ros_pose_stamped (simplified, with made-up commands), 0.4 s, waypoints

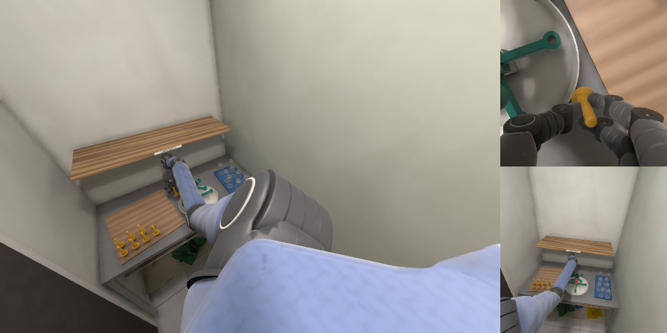R 784 -783 883, 4 8 -100, 88 46 8, 0, tips 0 -11 175, 15 14 178, -15 4 175. Base. Head -77 38. Camera 77 -94 1759, 17 -76 -62, -97 -23 0
pose: {position: {x: 0.7837, y: -0.7833, z: 0.8832}, orientation: {x: -0.518, y: -0.854, z: -0.046, w: 0.003}}
gripper: {position: 0.0000}
thumb: {thumb_x: 0.0000, thumb_y: -0.0110, thumb_z: 0.1755}
index: {index_x: 0.0152, index_y: 0.0139, index_z: 0.1783}
middle: {middle_x: -0.0152, middle_y: 0.0038, middle_z: 0.1748}
base: {forward: 0.0000, left: 0.0000, turn_left: 0.000}
head: {pan: -1.343, tilt: 0.663}

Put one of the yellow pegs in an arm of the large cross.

pose: {position: {x: 0.7220, y: -0.8612, z: 0.8875}, orientation: {x: -0.499, y: -0.866, z: -0.018, w: -0.007}}
thumb: {thumb_x: 0.0000, thumb_y: -0.0021, thumb_z: 0.1715}
index: {index_x: 0.0152, index_y: 0.0021, index_z: 0.1735}
middle: {middle_x: -0.0152, middle_y: 0.0031, middle_z: 0.1746}
base: {forward: 0.0001, left: -0.0001, turn_left: 0.000}
head: {pan: -1.342, tilt: 0.663}
